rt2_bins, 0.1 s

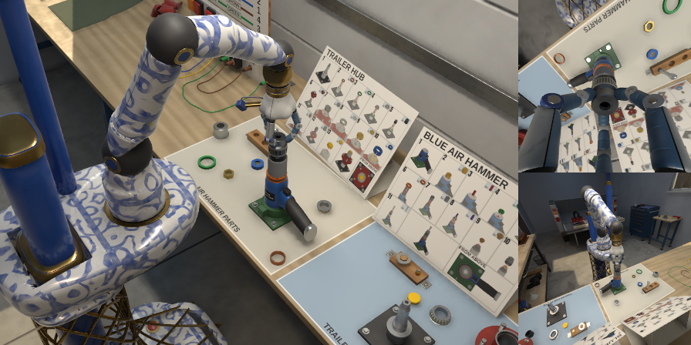R 439 -66 273, 3 1 -100, 86 50 3, 33, tips 0 -23 145, 20 13 146, -23 12 146. Base. Camera -284 -983 1231, 43 59 -68, 81 -58 0

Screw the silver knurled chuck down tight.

0 128 128 128 128 128 128 219 128 125 129 132 130 129 124 130 130 128 128 128
